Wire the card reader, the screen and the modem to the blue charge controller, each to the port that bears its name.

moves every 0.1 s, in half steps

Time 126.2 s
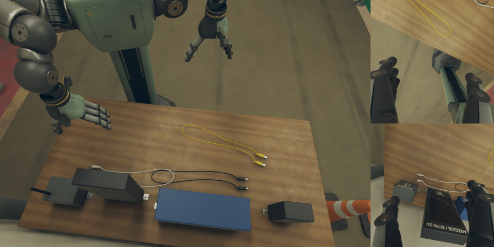C562 R427641328500600501597500526126t500425645i523574647m500574647r477574647e369559376 L528627392499600499403499474126t500576645i523426647m500426647r477426647e547554467

R497498501 L497498501
Li500498499r500498499
Li500490495r500490495
Li500486493r500486493
Li500480489r500480489
R499500504 Li500485491r500485491
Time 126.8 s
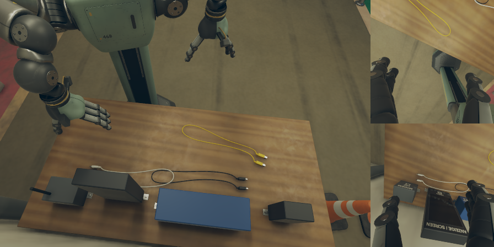C562 R427641328500600501597500526126t500425645i523574647m500574647r477574647e369559376 L528627392499600499403499474126t500576645i523413640m500426647r477413640e547554467

Li500487491r500487491
Li500490492r500490492
hold
hold
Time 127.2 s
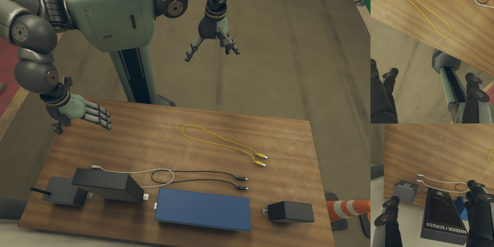C562 R427641328500600501597500526126t500425645i523574647m500574647r477574647e369559376 L528627392499600499403499474126t500576645i523398630m500426647r477398630e547554467

Ri500503499r500503499 Li500499499r500499499
Ri500511495r500511495
Ri500517491r500517491
Ri500521487r500521487
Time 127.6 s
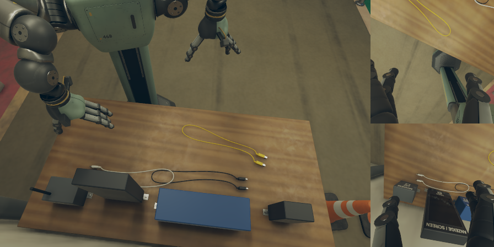C562 R427641328500600501597500526126t500425645i523585641m500574647r477586641e369559376 L528627392499600499403499474126t500576645i523398629m500426647r477398629e547554467

Ri500517489r500517489
Ri500512492r500512492
Ri500507494r500507494
Ri500504496r500504496
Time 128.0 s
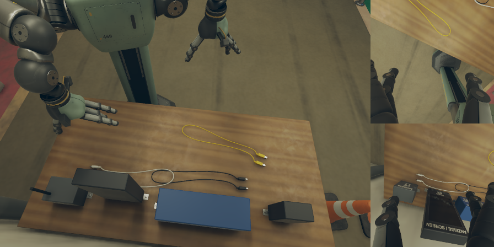C562 R427641328500600501597500526126t500424645i523600631m500574647r477600631e369559376 L528627392499600499403499474126t500576645i523398629m500426647r477398629e547554467

hold
L499498504
L503498503497496501500
L509500503497488503500
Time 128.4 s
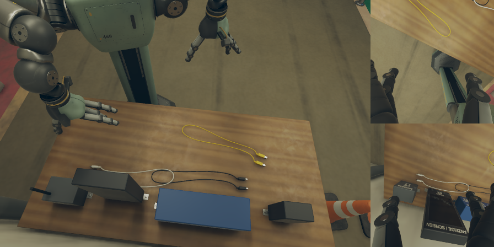C562 R427641328500600501597500526126t500424645i523602629m500574647r477602629e369559376 L529627392499600498404498472126t500576645i523398629m500426647r477398629e548554468

L518500504496482505500e508506513
R499498502 L524500504495476507500e509508522
L530502504492468510500e515516529
L536506506492462512500e520524534
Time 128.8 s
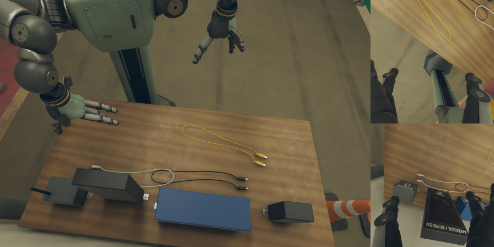C562 R427641328500600501597500526126t500424645i523602629m500574647r477602629e369559376 L535627393493599493412490453126t500576645i523398629m500426647r477398629e550557473

L540508507492456516500e523528538
L542512506491452520500e529534540
L544518507492448523500e530540542
L544524507493446525500e532548543
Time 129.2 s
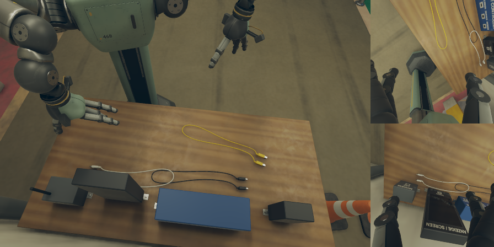C562 R428641328500600501597500526126t500424645i523602629m500574647r477602629e369559376 L544630394482597484434476428126t500576645i523398629m500426647r477398629e556565482

L541530504494442530500e532554541
L535536502496442535500e534560537
L530542498500442538500e534566531
L523548493503442541500e534572524
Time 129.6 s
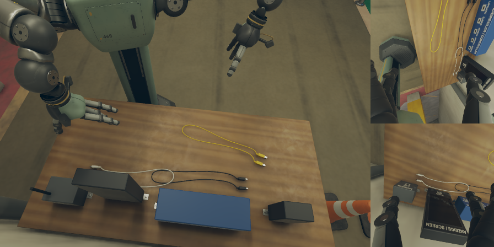C562 R428641328500600501597500526126t500424645i523602629m500574647r477602629e369559376 L553640393465588469486462408126t500576645i523398629m500426647r477398629e564578491

L515554488506444542500e534576518
L504556482508448543500e533578509
L493560477511450546500e531580502
L483560471515454548500e530578493
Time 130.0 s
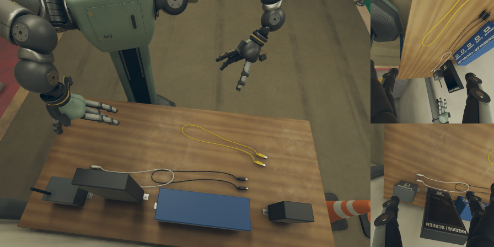C562 R428641328500600501597500526126t500424645i523602629m500574647r477602629e369559376 L553653388450576459534474410126t500576645i523398629m500426647r477398629e571596494

L471560467517458548500e526578486
L463558462520464547500e525574477
L456556461523468544500e522570467
L450550461524472540500e519564464
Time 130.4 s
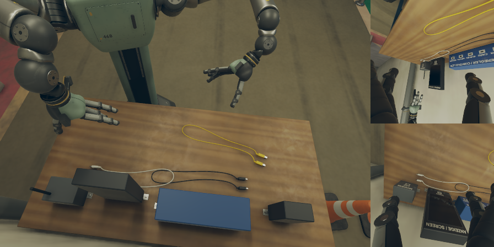C562 R428641328500600501597500526126t500424645i523602629m500574647r477602629e369559376 L545666379437563455561505421126t500576645i523398629m500426647r477398629e576612490

L445546462525476538500e516552461
L443542463526480534500e514546454
L443536468526484530500
L443530470524486528500
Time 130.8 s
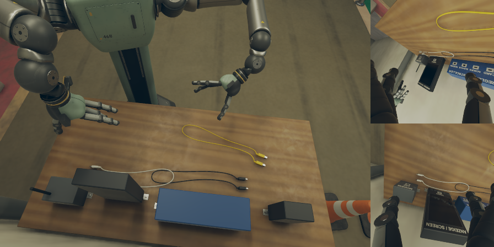C562 R428641328500600501597500526126t500424645i523602629m500574647r477602629e369559376 L533675370428554457566536434126t500576645i523398629m500426647r477398629e579622481

L447528475524488523500
Re505502498 L450524478521490518500e504522459
L457520483518492515500e504512465
L461514484516494514500e504512465
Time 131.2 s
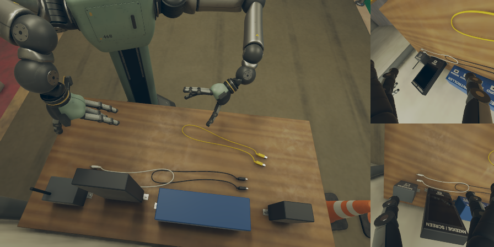C562 R428641328500600501597500526126t500424645i523602629m500574647r477602629e369559376 L523680365423550460564555446126t500576645i523398629m500426647r477398629e580627473

L470512489513496511500e501512473
L479508493509498505500e502508477
L486504497506498502500e501502485
hold
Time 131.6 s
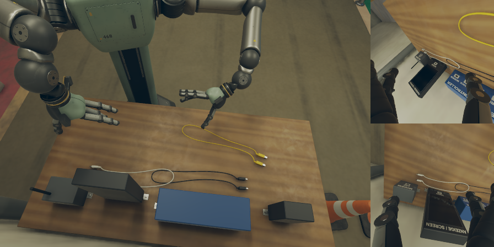C562 R428641328500600501597500526126t500424645i523602629m500574647r477602629e369559376 L519682364422550462562561451126t500576645i523398629m500426647r477398629e580629469

hold
L497498501500500500500
hold
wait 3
L497496503
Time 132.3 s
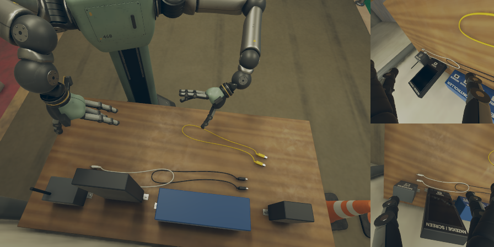C562 R428641328500600501597500526126t500424645i523602629m500574647r477602629e369559376 L519682364422549462562561451126t500576645i523398629m500426647r477398629e580629468

hold
L497496503
hold
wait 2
B500505497
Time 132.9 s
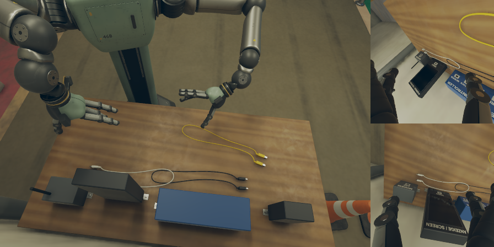C562 R428641328500600501597500526126t500424645i523602629m500574647r477602629e369559376 L519682364422550462562561451126t500576645i523398629m500426647r477398629e580628469

B501513493
B501523488
B501531485
B502539481
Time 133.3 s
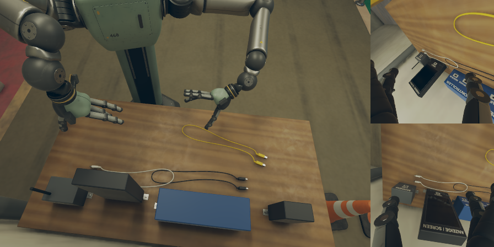C562 R432641330500600501598500522126t500424645i523602629m500574647r477602629e374559380 L525682363420550465560561449126t500576645i523398629m500426647r477398629e589628466

L503500503 B503545477
B503551474
B503556471
B503560469
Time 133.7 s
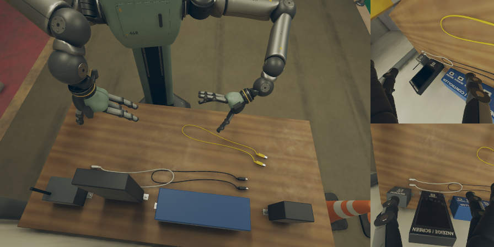C562 R444641335500600501599500514126t500424645i523602629m500574647r477602629e389559388 L539682360418550472556561444126t500576645i523398629m500426647r477398629e610628458

B504562468
B504562468
B504563468
B504562468
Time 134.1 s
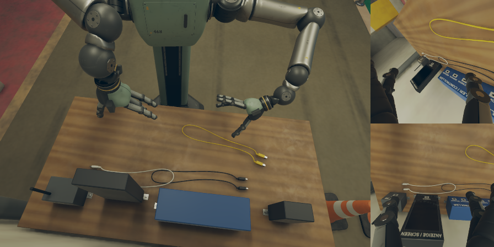C562 R459641340500600501600500504126t500424645i523602629m500574647r477602629e409559398 L556682355415549480550561439126t500576645i523398629m500426647r477398629e635629445

B504560469
B503556471
B503550474
B502545477
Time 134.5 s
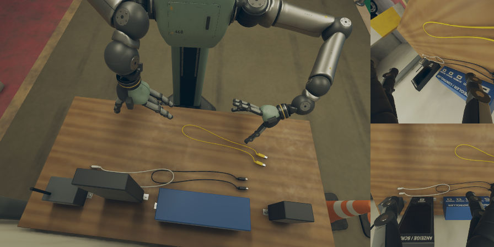C562 R472641342500600501600500495126t500424645i523602629m500574647r477602629e428559405 L569682349414549488544561434126t500576645i523398629m500426647r477398629e657629431

B502538480
B501531484
B501522489
B501514493
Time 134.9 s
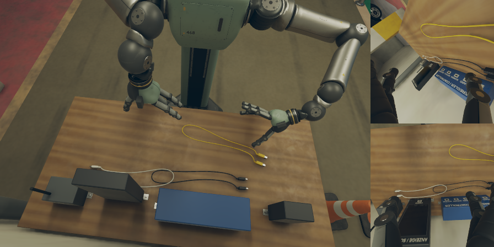C562 R478641343500600501600500491126t500424645i523602629m500574647r477602629e438559408 L576682345413549492541561433126t500576645i523398629m500426647r477398629e669629423

B500506497
hold
hold
hold
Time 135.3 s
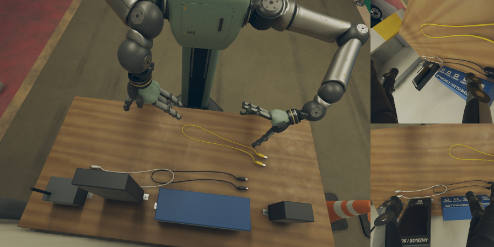C562 R478641343500600501600500491126t500424645i523602629m500574647r477602629e439559408 L576682345414550492541561432126t500576645i523398629m500426647r477398629e670628422

hold
hold
hold
hold
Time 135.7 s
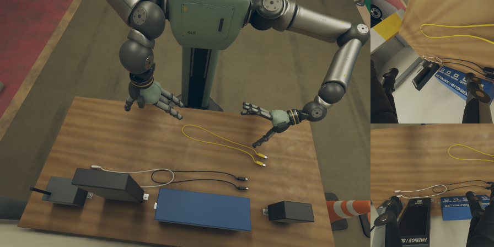C562 R479641343500600501600500491126t500424645i523602629m500574647r477602629e440559408 L576682345413549492541561432126t500576645i523398629m500426647r477398629e670628422

hold
R480512498500484500500t500502500m500499500 L500496496t500498500m500502500
R464526495502468502500t500505500m500495500 L502496490t500495500m500505500
R446540489504454504500t500508500m500492500 L500498492t500492500m500508500
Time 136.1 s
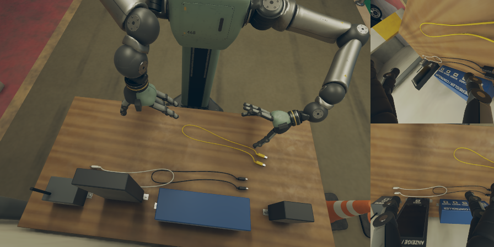C562 R475644342499600502600501503126t500427645i523602629m500572647r477602629e439560408 L577682344413549492541561432126t500573645i523398629m500428647r477398629e670629421

R436548485504444504500t500510500m500490500 L498498498500502500500t500490500m500510500
R432550487504440506500t500510500m500490500e484524482 Lt500490500m500511500
R434548489502442506500t500509500m500489500e478532478 Lt500491500m500511500
R432550487504440504500t500507499m500489499e478534480 Lt500493500m500511500
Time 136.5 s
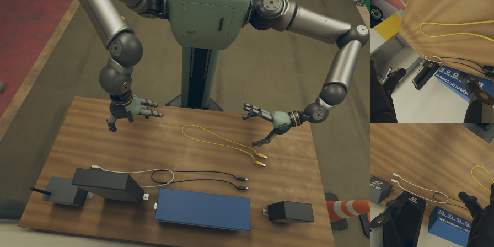C562 R459657338495600504587503550101t500439646i523602629m500558647r477602629e435565405 L577682343413549492541561432101t500561646i523398629m500443647r477398629e670629420

R430550487504440504500t500506499m500489499e480534480 Lt500494500m500511500
R432550487504440506500t500506500m500489500e478536482 Lt500494499m500511500
R432552487504440506500t500507500m500489500e476540481 Lt500493499m500511500
R432550487504440506500t500508500m500489500e472544483 Lt500492499m500511500
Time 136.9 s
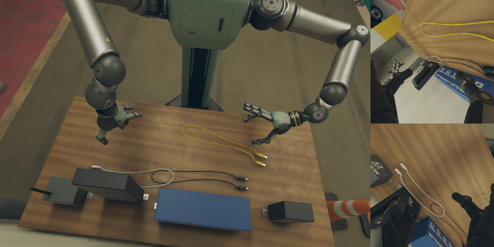C562 R446667335490599504560503580084t500444645i523602629m500546647r477602629e429573401 L577682343413549492541561432083t500555645i523398629m500454647r477398629e670629420

R434550487502440506500t500509500m500489500e472544487 Lt500492500m500512500
R432550487504438504500t500509500m500488500e472546489 Lt500491500m500512500
R432550489504438504500t500509500m500488500e472544491 Lt500491500m500505500
R434550489504440506500t500509500m500488500e472546493 Lt500491500m500505500
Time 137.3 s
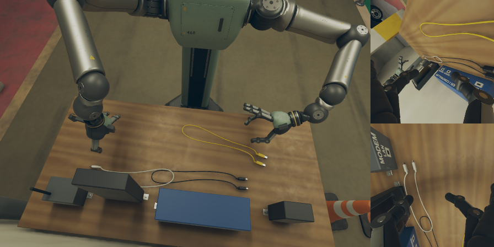C562 R429679332486599501512501599059t500455645i523602629m500531647r477602629e422582400 L577682343413549492541561432061t500545645i523398629m500466647r477398629e670629421

R434552487504440506500t500509500m500488500e472550493 Lt500491500m500504500
R434556481504440504500t500509500m500489500e476552491 Lt500491500
R435562473502444504500t500510500m500495500e482562484 Lt500490500
R451574455502460504500t500511500m500495500e501578468 Lt500491499i500502502m500515496r500502502
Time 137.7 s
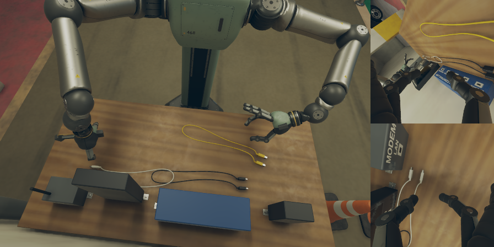C562 R415693326484599497470498596038t500464645i523602629m500521647r477602629e417594398 L577682344413549492541561432048t500536645i523398629m500470647r477398629e670629421

R469580439500476502500t500512500e527588447 Lt500499500i500500499m500500499r500500499
R485568442500488502500t500513499e539578449 Lt500499500i500500499m500498500r500500499
R495550458t500504499i500500501m500494499r500500501e539562459 Lt500499500i500499499r500499499
R500524478t500515495i500498502m500478491r500498502 Lt500498500
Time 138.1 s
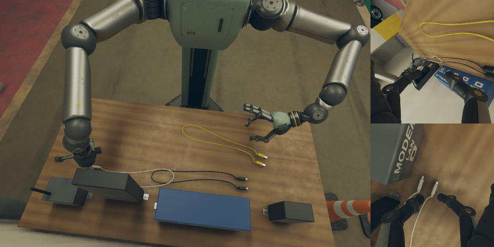C562 R412707314483599497463497593023t500475645i523603629m500516646r477603629e423610388 L577682343413549493541561432044t500533645i523397629m500471646r477397629e670629421

Rt500502500i500500501m500501500r500500501
Rt500503501
Rt500500502
hold
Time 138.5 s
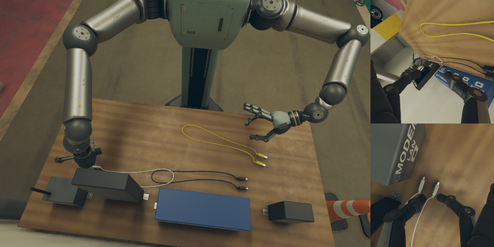C562 R412707314483598496463497593020t500479645i523603629m500517646r477603629e424611387 L577682344413549492541561432044t500532645i523397629m500471646r477397629e670629421

hold
hold
R500498504
R500496506
hold
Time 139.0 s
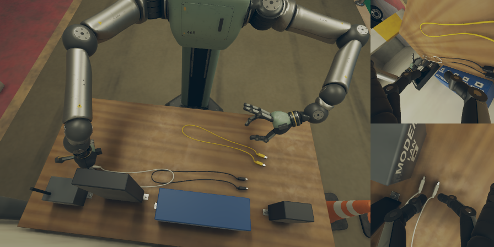C562 R412707314483598496463497593020t500480645i523603629m500518646r477603629e424611387 L577682344413549493541561432044t500532645i523397629m500471646r477397629e670629421

hold
hold
R496506496
R494512490500502500500
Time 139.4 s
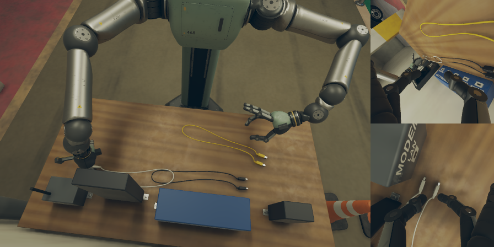C562 R411708313483598496463497593020t500480645i523603629m500518646r477603629e424611387 L577682344413549492541561432044t500532645i523397629m500471646r477397629e670629421

R494516484500504498500
R492520480500504498500
R490524478500504500500
R492526480500504500500
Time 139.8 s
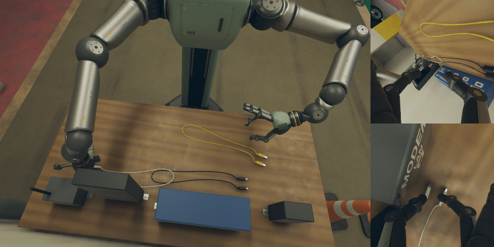C562 R410713308484599497467497594020t500480645i523603629m500518646r477603629e432618382 L577682343413549492541561432044t500532645i523397629m500471646r477397629e670629421

R496528488
R498530496
R498524500
R498516502
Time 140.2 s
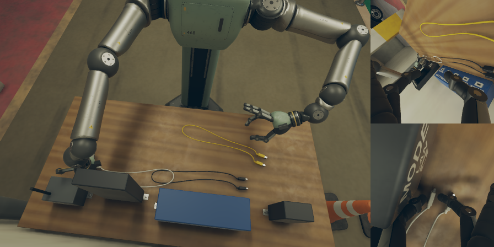C562 R409719307484599497467497594020t500480645i523603629m500518646r477603629e438626379 L577682343413549492541561432044t500532645i523397629m500471646r477397629e670629421

R500508504
R500502504
hold
hold
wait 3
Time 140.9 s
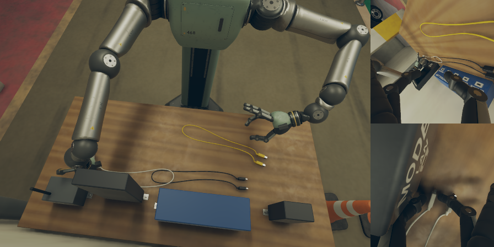C562 R409720306484599497467497594020t500480645i523603629m500518646r477603629e439627379 L577682343413549493541561432044t500532645i523397629m500471646r477397629e670629421

R500498508
hold
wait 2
Rt500502500m500499500
Rt500505500m500496500
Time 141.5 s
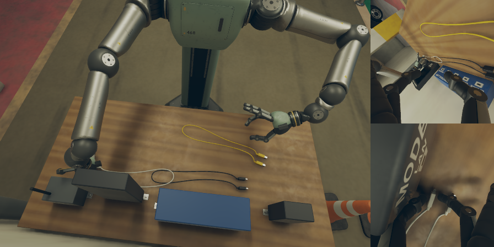C562 R409720307484599497467497594020t500481645i523603629m500518646r477603629e438626379 L577682343413549493541561432044t500532645i523397629m500471646r477397629e670629421

Rt500505500
Rt500505500m500496500
Rt500505500m500496500
Rt500505500m500496500
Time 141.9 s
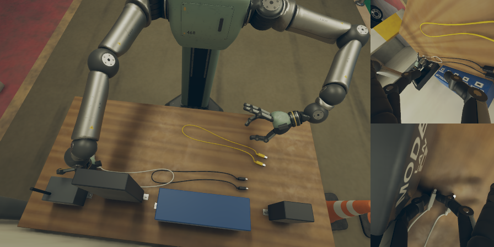C562 R409720307484599497467497594010t500486645i523603629m500514646r477603629e438626379 L577682343413549493541561432044t500532645i523397629m500471646r477397629e670629421

Rt500505500m500495500
Rt500506497m500491496
Rt500520489i500496503m500470483r500496503
Rt500531480i500494505m500456466r500494505
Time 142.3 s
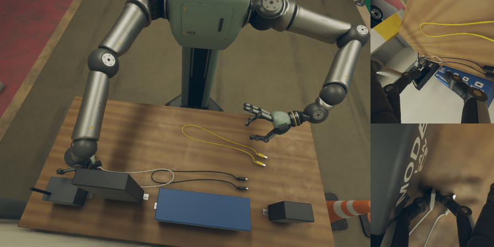C562 R409720307484599497467497594004t500489644i523602630m500511646r477602630e438626379 L577682344413549493541561432044t500532645i523397629m500471646r477397629e670629421

Rt500533476i500494505m500453460r500494505
Rt500533477i500494505m500453460r500494505
Rt500532478i500494505r500494505
Rt500531479i500493505r500493505
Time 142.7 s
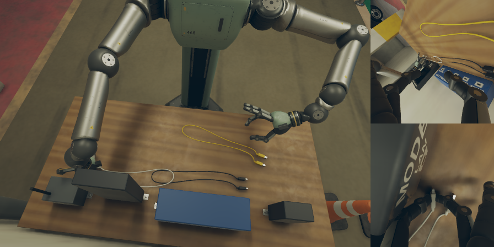C562 R409720307484599497467497594002t500491643i523595636m500511645r477595636e438626379 L577682343413549493541561432044t500532645i523397629m500471646r477397629e670629421

Ri500493505r500493505
hold
Ri500495503r500495503
R498494508 L496498502
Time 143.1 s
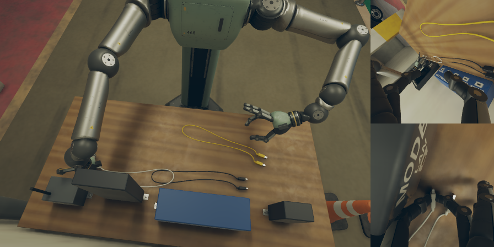C562 R409720307484599497467497594002t500491643i523589640m500511645r477589640e438626379 L577682343413549493541561432044t500532645i523397629m500471646r477397629e670629421

R500472522 L482498506
R505448538500500498500i500498501r500498501 L464498511
R523438548496498492500i500497501r500497501e413448550 L450498513500502500500
R543440551492494488500e407462562 L444498513
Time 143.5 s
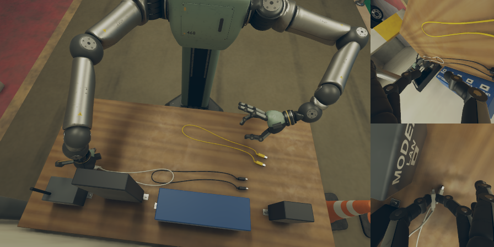C562 R412710313486599495466500594002t500491643i523584643m500510645r477584643e424616387 L570682345413549493540561432044t500532645i523397629m500471646r477397629e669630418

R565452551488490482500i500497501r500497501e413476568 L440498515500502500500
R593466552483486476500i500496502r500496502e418492574 L436498515500504500500
R609474552479484472500 L432500515
R615476552477484470500 L430498513498502500500
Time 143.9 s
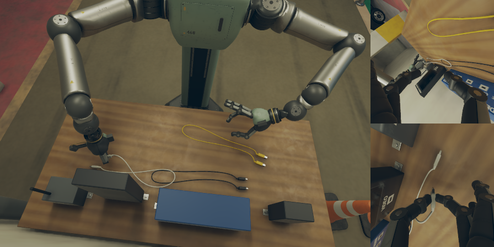C562 R431701323502598482459518589002t500491643i523580644m500510645r477580644e405613404 L556682348413549495539561431044t500532645i523397629m500471646r477397629e666633412

R613480552477482468500 L432498515498504500500
R613480552477482468500 L432498515500504502500
R615480552479482468500 L430500515
R615480552479482468500 L432500515500502500500
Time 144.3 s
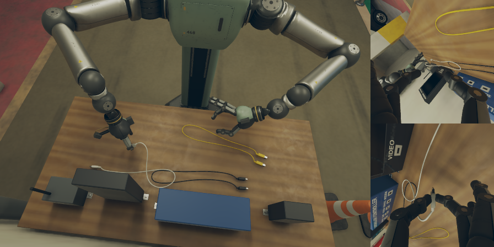C562 R452697333523592468455539580002t500491643i523579645m500510645r477579645e395617417 L542682350413549497537562430044t500532645i523397629m500471646r477397629e661637404

R615482552477482468500e479520540 L432500513
R615482550477482470500 L432500509500502500500e463514453
R617482552477482470500 L430502507
R615480552477482468500 L430504501
